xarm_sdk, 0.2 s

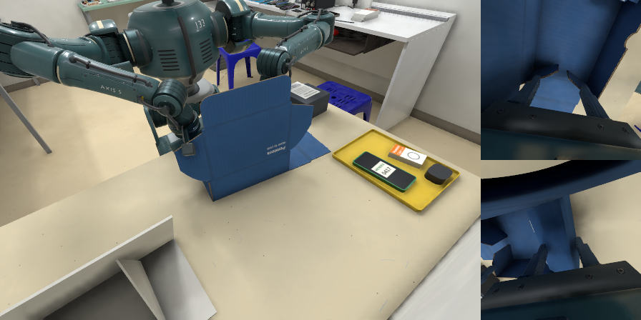R 460 -101 69, 1 21 -98, -5 -98 -21, 54. L 476 95 83, 0 0 -100, -100 2 0, 77. Base. Camera 942 -224 518, -67 31 -68, 47 88 -7
right.set_servo_cartesian([460.5, -100.9, 68.8, -167.7, 0.2, -3.1])
right.set_gripper_position(420)
left.set_servo_cartesian([476.5, 94.8, 83.5, -179.9, -0.2, -91.4])
left.set_gripper_position(594)
base.move(0.0, 0.0, 0.0)

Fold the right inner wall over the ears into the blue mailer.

right.set_servo_cartesian([460.6, -106.1, 53.1, -176.2, 0.2, -3.1])
right.set_gripper_position(345)
left.set_servo_cartesian([472.9, 95.9, 69.5, -180.4, 0.1, -91.5])
left.set_gripper_position(607)
base.move(0.0, -0.1, 0.0)
